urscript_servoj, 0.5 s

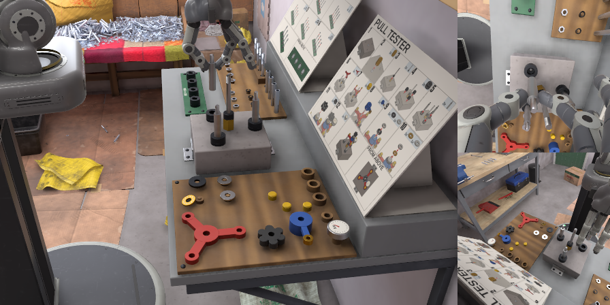R joints -13 9 -13 126 -11 49 -9, 481 11 224, 4 -1 -100, 99 -9 5, 12, tips 0 -20 176, 30 94 176, 0 16 178, -30 95 176. Torso joints 777. Camera 220 -1124 716, 22 81 -55, 97 -26 0
servoj([-0.2291, 0.1534, -0.2270, 2.2027, -0.1841, 0.8626, -0.1599])
rq_move(234)
set_thumb([0.000, -0.020, 0.176])
set_index([0.030, 0.094, 0.176])
set_middle([0.000, 0.016, 0.178])
set_ring([-0.030, 0.095, 0.176])
set_torso([0.777])

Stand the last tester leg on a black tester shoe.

servoj([-0.2167, 0.2155, -0.2169, 2.2291, -0.1337, 0.7610, -0.1501])
rq_move(255)
set_thumb([0.000, -0.011, 0.172])
set_middle([0.000, 0.002, 0.172])
